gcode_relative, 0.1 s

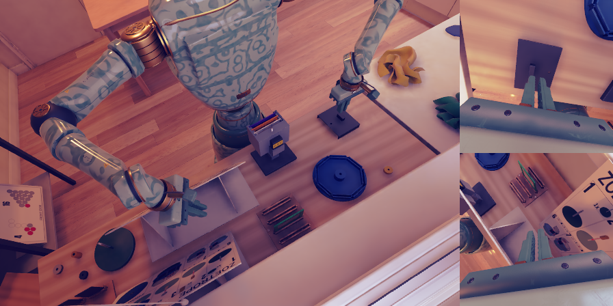R 516 -313 990, 17 38 -91, 91 -41 1, 8. L 359 296 821, 0 -1 -100, -1 -100 1, 7. Base. Camera 777 -241 1609, -52 10 -85, 45 88 -17

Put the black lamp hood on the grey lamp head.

T1 G91 G1 X0.0 Y0.0 Z0.0 A0.0 B0.0 C0.0 S8.8
T2 G91 G1 X0.6 Y2.0 Z-0.7 A-0.1 B0.1 C0.5 S8.8
